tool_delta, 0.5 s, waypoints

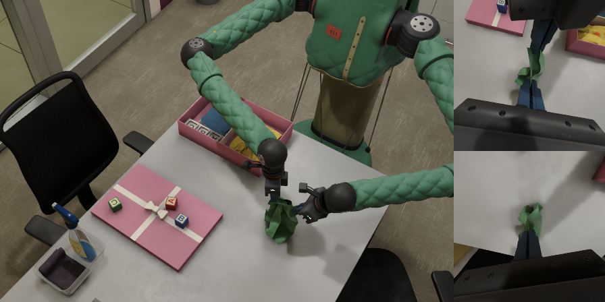R 165 1377 880, 10 99 -10, 11 9 99, 2. L 234 1378 833, -49 82 30, 55 3 83, 2. Base. Camera 2324, 1 79 61, 100 -1 0

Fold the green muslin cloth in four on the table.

R482545539511506499498 L477548531512501504498 B500500500
